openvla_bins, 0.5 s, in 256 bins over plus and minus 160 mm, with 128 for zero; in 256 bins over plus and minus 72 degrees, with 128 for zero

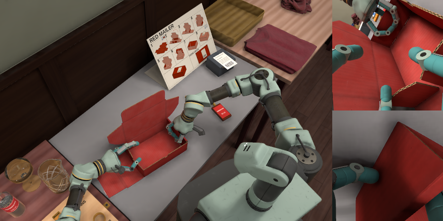R 45 130 1339, -30 66 69, -79 23 -56, 8, tips 0 -21 133, -1 2 131, -12 5 129. L -134 170 1212, 77 -32 55, 41 91 -5, 72, tips 0 40 146, 39 -23 147, -39 -25 146. Base. Camera 1185, 0 -59 -81

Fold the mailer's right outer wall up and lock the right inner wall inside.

128 132 133 128 128 128 8 128 126 130 129 128 128 126 128 129 128 128 128 128 128 128 146 128 132 128 128 128 128 128 129 129 128 128 128
